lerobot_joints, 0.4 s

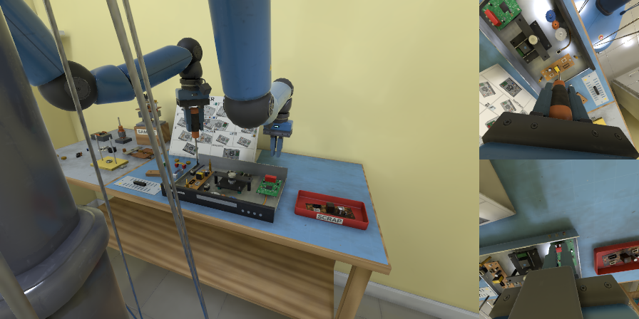R joints 25 10 85 0 -95 0, 460 -393 114, 0 0 -100, -42 -91 0, 11. L joints -42 22 87 0 -109 65, 440 -107 222, 0 1 -100, -39 92 0, 29. Torso joints 836. Base. Camera -272 -214 436, 90 -6 -43, -6 -100 1
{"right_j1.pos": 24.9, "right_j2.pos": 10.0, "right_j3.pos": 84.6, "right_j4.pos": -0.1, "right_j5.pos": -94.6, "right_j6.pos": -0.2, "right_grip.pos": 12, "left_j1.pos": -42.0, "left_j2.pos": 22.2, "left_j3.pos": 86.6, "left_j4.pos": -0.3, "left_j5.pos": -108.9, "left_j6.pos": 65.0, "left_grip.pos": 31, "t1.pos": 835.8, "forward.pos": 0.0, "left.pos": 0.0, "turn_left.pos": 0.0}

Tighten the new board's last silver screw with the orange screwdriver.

{"right_j1.pos": 25.0, "right_j2.pos": 10.0, "right_j3.pos": 84.6, "right_j4.pos": 0.0, "right_j5.pos": -94.6, "right_j6.pos": -0.2, "right_grip.pos": 12, "left_j1.pos": -41.1, "left_j2.pos": 26.0, "left_j3.pos": 80.1, "left_j4.pos": -0.5, "left_j5.pos": -106.1, "left_j6.pos": 103.3, "left_grip.pos": 0, "t1.pos": 835.8, "forward.pos": 0.1, "left.pos": 0.0, "turn_left.pos": 0.0}
